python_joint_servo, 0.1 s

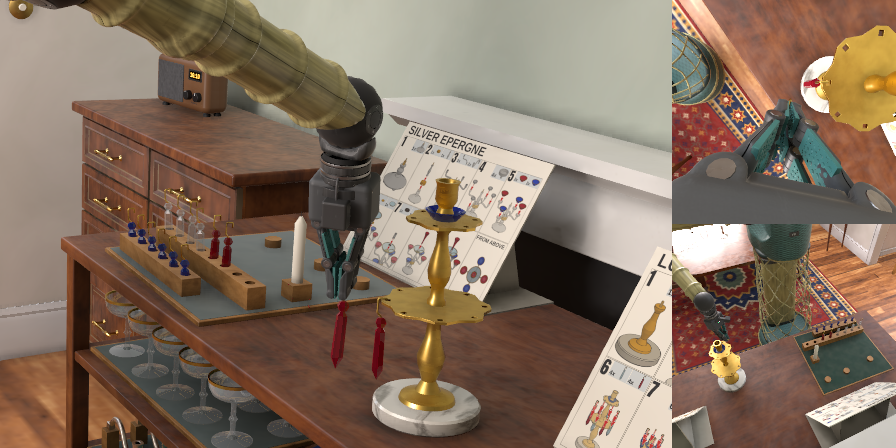R joints 132 81 26 111 92 57 -20, 604 -537 205, 12 13 -98, 70 -71 -1, 2. Torso joints 846. Base. Camera -111 -1728 657, 49 83 -26, 87 -49 7
arm.servo_j([2.311, 1.407, 0.445, 1.933, 1.607, 0.997, -0.344])
arm.gripper.move(0.002)
torso.move(0.846)
base.move(0.000, 0.000, 0.000)

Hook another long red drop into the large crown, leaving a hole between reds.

arm.servo_j([2.330, 1.448, 0.444, 1.837, 1.658, 1.040, -0.564])
arm.gripper.move(0.000)
